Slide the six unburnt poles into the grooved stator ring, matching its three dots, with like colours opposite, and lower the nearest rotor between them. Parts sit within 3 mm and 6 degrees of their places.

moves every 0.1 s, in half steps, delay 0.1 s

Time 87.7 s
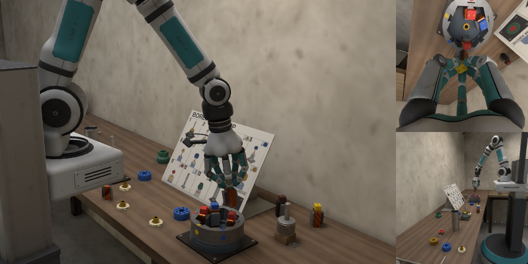C516 R521610504513599502591487540016t500483646i517495646m509513645r491513645l484495646e446473492

R451510510493462521500
R455516510496472515500
R467526506497484510500i487503493m499492497r500493498
R478534505499492506500
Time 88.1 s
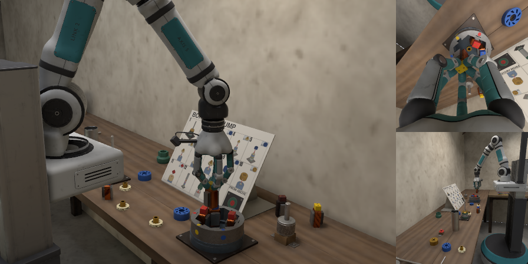C516 R511613506500600499578501562016t500483646i517495646m509513645r491513645l484495646e447473494

R488538502
R496536501
R500526500
hold
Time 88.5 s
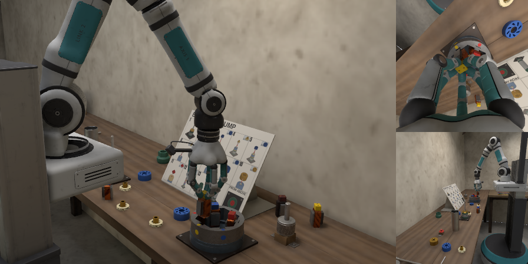C516 R509620507498600498577503564016t500483646i517495646m509513646r491513646l484495646e453475495

R500502498
hold
Rt500509495l514502492
hold
